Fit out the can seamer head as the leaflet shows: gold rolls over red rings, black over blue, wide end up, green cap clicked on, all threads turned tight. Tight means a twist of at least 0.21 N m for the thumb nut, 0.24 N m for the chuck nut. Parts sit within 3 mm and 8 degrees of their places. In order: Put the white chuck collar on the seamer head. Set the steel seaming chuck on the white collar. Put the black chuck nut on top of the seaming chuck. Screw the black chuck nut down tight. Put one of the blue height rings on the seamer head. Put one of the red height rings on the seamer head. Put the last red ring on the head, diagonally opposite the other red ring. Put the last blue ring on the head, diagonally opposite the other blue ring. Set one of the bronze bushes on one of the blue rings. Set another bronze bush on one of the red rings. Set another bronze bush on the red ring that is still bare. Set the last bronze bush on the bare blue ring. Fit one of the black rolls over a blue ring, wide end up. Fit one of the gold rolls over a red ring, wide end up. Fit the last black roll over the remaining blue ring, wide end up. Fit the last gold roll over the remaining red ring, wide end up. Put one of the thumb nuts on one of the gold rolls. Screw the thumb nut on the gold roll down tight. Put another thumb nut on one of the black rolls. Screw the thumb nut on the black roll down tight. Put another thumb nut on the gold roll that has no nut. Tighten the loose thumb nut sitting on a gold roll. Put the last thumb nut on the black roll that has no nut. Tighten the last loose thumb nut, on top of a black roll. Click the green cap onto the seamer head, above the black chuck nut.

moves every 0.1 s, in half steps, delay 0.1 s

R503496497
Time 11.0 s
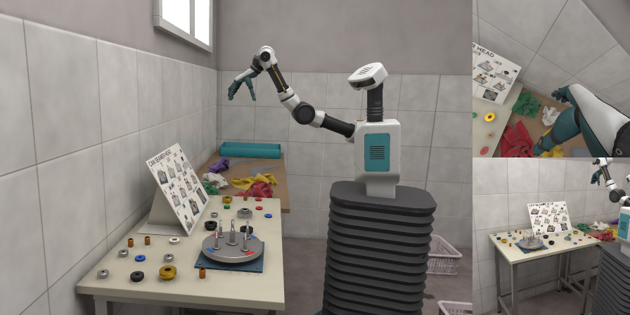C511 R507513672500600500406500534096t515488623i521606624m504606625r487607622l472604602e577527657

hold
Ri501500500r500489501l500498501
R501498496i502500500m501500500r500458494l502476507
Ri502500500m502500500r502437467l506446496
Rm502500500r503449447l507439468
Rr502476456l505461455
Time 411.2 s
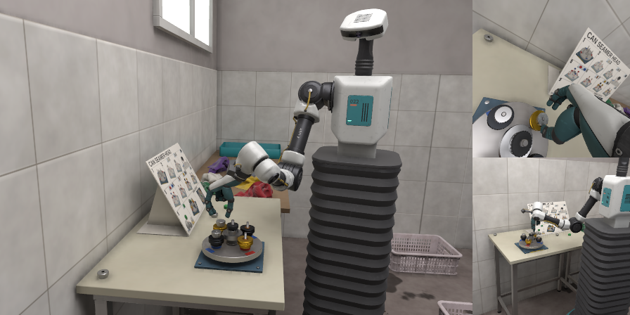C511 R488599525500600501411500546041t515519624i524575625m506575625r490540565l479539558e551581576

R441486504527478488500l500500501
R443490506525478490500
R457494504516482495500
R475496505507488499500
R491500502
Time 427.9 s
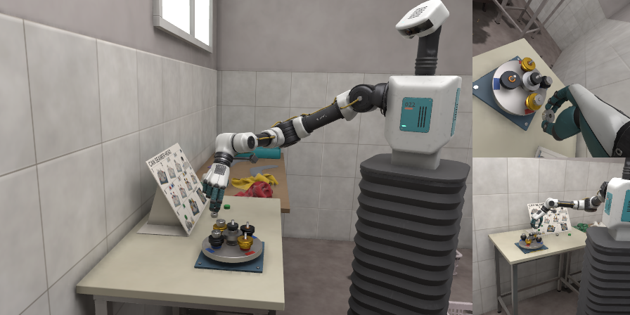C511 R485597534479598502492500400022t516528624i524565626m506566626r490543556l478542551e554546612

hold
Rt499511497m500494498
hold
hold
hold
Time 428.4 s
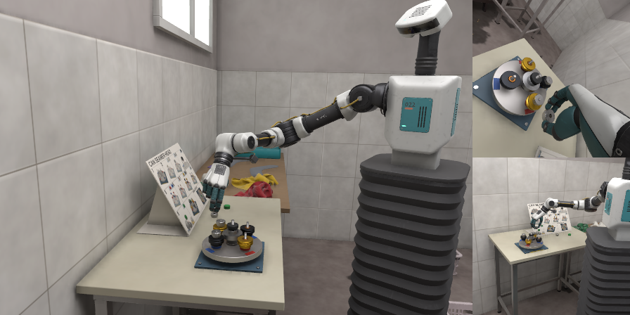C511 R485597534479598502492500400023t515528624i524565626m506566626r490543556l478542551e554546612

R503494499
R503486497500498500500
R507478492500494500500
R520470478500480500500
R533468459500464500500
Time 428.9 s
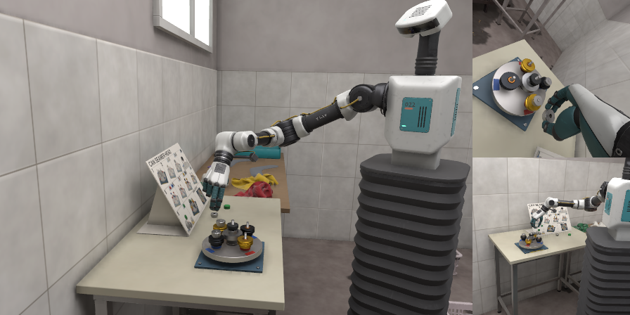C511 R485595534479598502493500400023t515528624i524565626m506566626r490543556l478542551e553544612

R548474439500444500500
R557484426500432500500
R563494417500426500500
R564502416501424498500
R562512419501426498500
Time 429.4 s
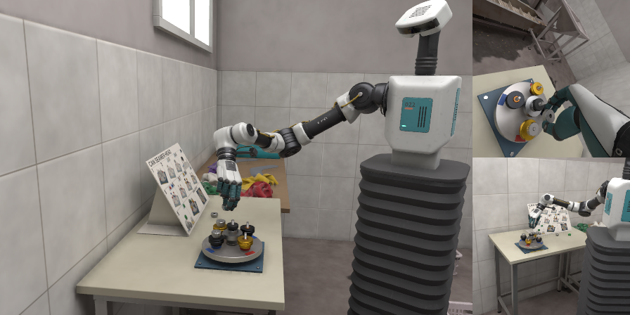C511 R498591516481598490546500411023t515528624i524565626m506566626r490543556l478542551e553557589

R557518426500430500500
R545522447500448500500
R529520466500468500500
R514516486500486500500
R508508497500494500500
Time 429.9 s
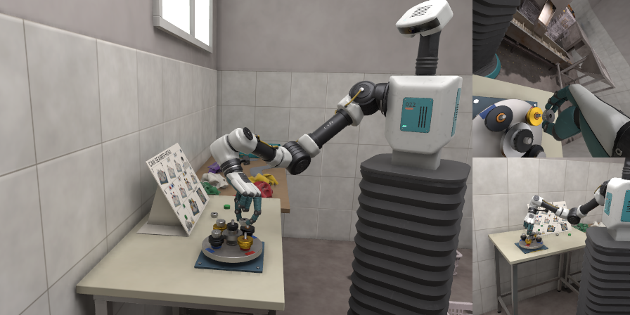C511 R509596502488598483580500440023t515528624i524565626m506566626r490543556l478542551e555562569

R504502501
hold
hold
hold
hold
hold
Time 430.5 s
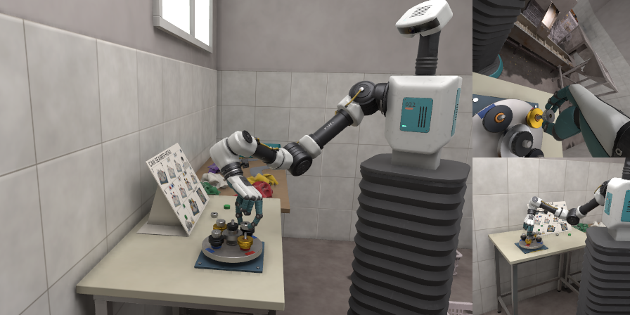C511 R509598501488598483582500442023t515528624i524565626m506566626r490543556l478542551e556562567

hold
hold
hold
R503496503
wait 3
R504502501
R504508501
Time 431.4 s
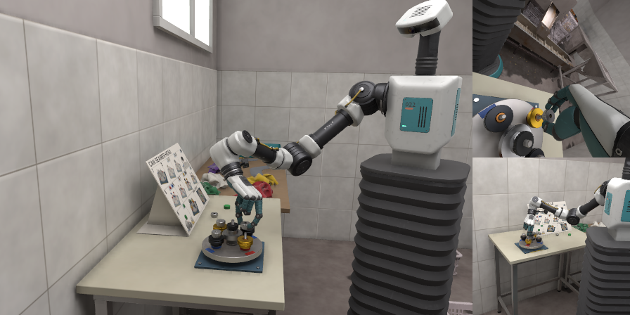C511 R509598502488598483582500442023t515528624i524565626m506566626r490543556l478542551e556562567

R504512501
R504510500
R504510500
R504510500
R504512501
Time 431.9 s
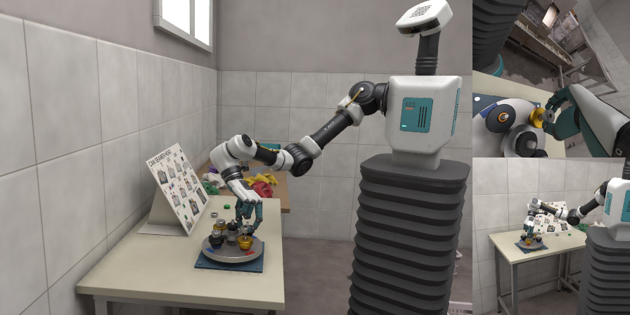C511 R510601502488598483582500442023t515528624i524565626m506566626r490543556l478542551e557563567

R504514501
R502512501
R502506501
R502500501
hold
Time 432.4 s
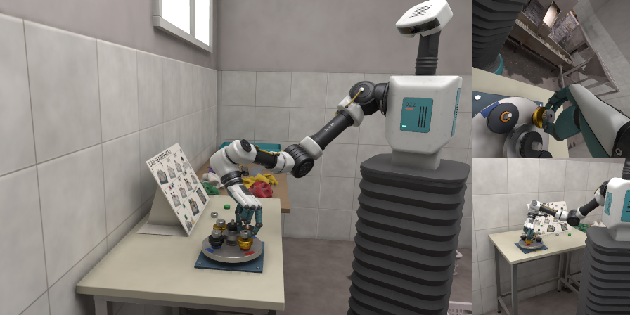C511 R510605501488598483582500442022t515528624i524564626m506567626r490543556l478542551e557564566

hold
R504500500502544501500
R507500499502590501500
R507498499499610502500
R505500498499610502500
